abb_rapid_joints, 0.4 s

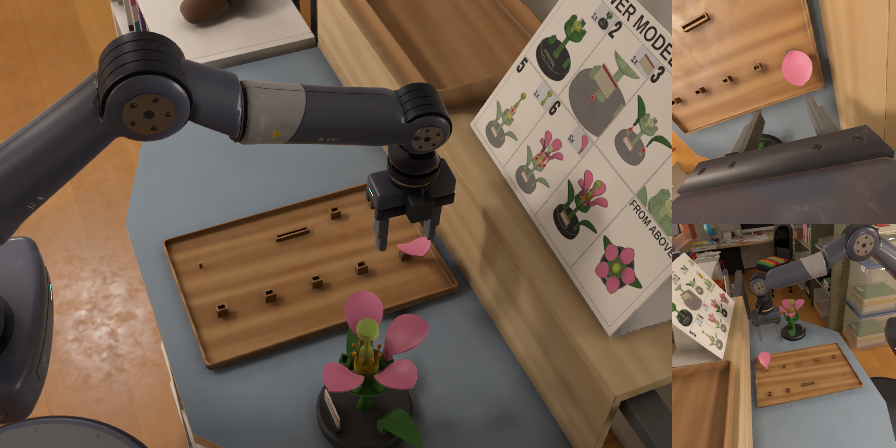R joints -4 63 40 3 77 -96, 689 54 139, -1 4 -100, 99 16 -1, 62. Torso joints 523. Base. Camera 459 -800 1098, 10 68 -73, 99 -15 0
MoveAbsJ [-4.0,63.4,39.7,2.5,77.4,-95.7], vmax, fine, tool0;
g_MoveTo 61.9;
Set_torso [523.3];
Set_base [0.0,0.0,0.0];

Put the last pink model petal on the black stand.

MoveAbsJ [-7.3,72.4,28.7,3.4,79.1,-96.0], vmax, fine, tool0;
